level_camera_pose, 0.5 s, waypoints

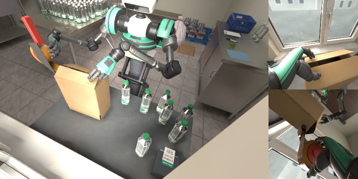R -485 420 656, -36 -2 -93, 93 1 -36, 96, tips 3 -13 121, 22 108 122, 4 106 123, -14 101 121, -29 91 108. L -178 451 530, -58 81 10, 28 9 96, 59, tips 18 -10 124, 24 -82 125, 8 -86 125, -10 -40 66, -21 -39 60. Base. Camera 792, 6 72 70, 100 -8 0
R379605414464498407593501464096t500500500i500500500m500500500r500500500l500500500 L455613383442581510528509596059t500500500i500500500m500500500r500500500l500500500 B500500500

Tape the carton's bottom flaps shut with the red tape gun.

R386607410464497407593502464089t493535502i499490503m500488501r501486502l503489502 L455618383443582510528508596057t493500500m497506500
